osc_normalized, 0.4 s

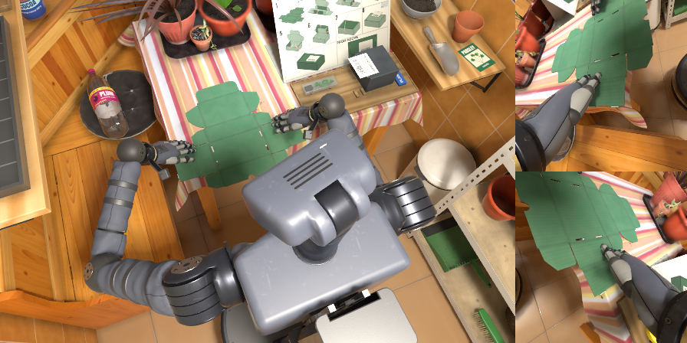R 475 -214 768, -14 -9 -99, 81 56 -17, 28, tips 55 104 75, 26 141 100, 5 153 102, -17 142 101, -39 120 89. L 517 215 766, -8 14 -99, -47 87 17, 30, tips 56 -104 75, 27 -143 97, 4 -153 102, -17 -145 98, -39 -120 89. Base. Camera -84 161 1880, 40 -16 -90, -38 -93 0

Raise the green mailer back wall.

[-0.144, 0.166, 0.095, 0.002, -0.001, -0.097, 0.40, 0.000, 0.000, 0.000, 0.006, 0.007, -0.001, 0.000, 0.010, -0.004, 0.000, 0.000, 0.000, 0.000, 0.000, 0.000, 0.170, 0.025, 0.035, -0.146, -0.053, -0.075, 0.40, 0.000, 0.000, 0.000, 0.000, 0.000, 0.000, -0.007, -0.015, -0.015, 0.000, 0.000, 0.000, 0.000, 0.000, 0.000, 0.000, 0.000, 0.000]
